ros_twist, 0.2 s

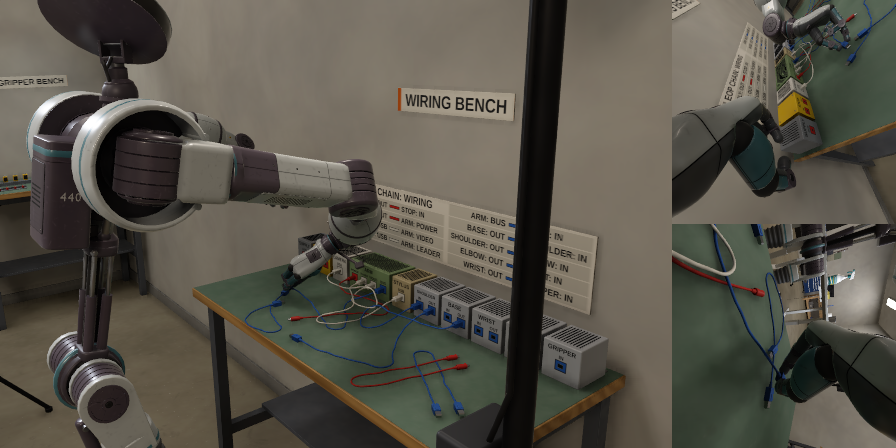R 582 239 52, -9 69 -71, -99 -12 1, 2, tips 21 43 153, 24 75 155, 9 55 80. L 761 582 205, 37 10 -92, -27 96 -1, 15, tips 24 -34 133, 26 -83 135, 9 -54 93. Base. Camera -370 -1276 739, 58 77 -27, 80 -60 -2

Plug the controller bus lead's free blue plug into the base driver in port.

right_twist: {linear: {x: 0.022, y: -0.090, z: 0.067}, angular: {x: 0.00, y: 0.00, z: -0.41}}
right_gripper: {position: 0.000}
right_thumb: {thumb_x: 0.000, thumb_y: 0.000, thumb_z: 0.000}
right_index: {index_x: 0.000, index_y: 0.000, index_z: 0.000}
right_middle: {middle_x: 0.000, middle_y: 0.000, middle_z: 0.000}
left_twist: {linear: {x: 0.000, y: 0.000, z: 0.000}, angular: {x: 0.00, y: 0.00, z: 0.00}}
left_gripper: {position: 0.014}
left_thumb: {thumb_x: 0.000, thumb_y: 0.000, thumb_z: 0.000}
left_index: {index_x: 0.000, index_y: 0.000, index_z: 0.000}
left_middle: {middle_x: 0.000, middle_y: 0.000, middle_z: 0.000}
cmd_vel: {linear: {x: 0.000, y: 0.000}, angular: {z: 0.00}}
